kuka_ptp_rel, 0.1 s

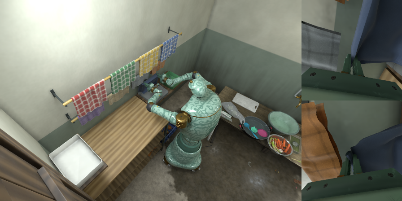R joints 87 39 -99 95 0 -69 37, 710 -195 1017, 100 1 -2, -2 1 -100, 9. L joints 90 11 -104 81 14 -85 43, 708 20 1014, 100 -1 -3, -3 -1 -100, 7. Torso joints 285. Base. Camera -187 984 2275, 41 -50 -76, -74 -67 4

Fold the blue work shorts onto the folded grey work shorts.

R: PTP_REL {A1 -0.85, A2 0.64, A3 0.05, A4 1.49, A5 0.24, A6 -1.01, A7 -0.04}
R: GRIP(5.3)
L: PTP_REL {A1 -0.88, A2 0.52, A3 0.32, A4 1.60, A5 0.41, A6 -1.27, A7 0.00}
L: GRIP(6.0)
